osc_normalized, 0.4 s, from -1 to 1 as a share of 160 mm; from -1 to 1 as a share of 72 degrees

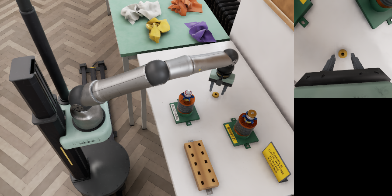R 699 -32 45, -1 0 -100, -82 58 0, 50. Base. Camera 176 -701 976, 14 60 -79, 97 -23 0

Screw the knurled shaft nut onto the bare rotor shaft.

[0.005, -0.001, -0.026, 0.000, 0.000, 0.000, 0.09, 0.000, 0.000, 0.000]
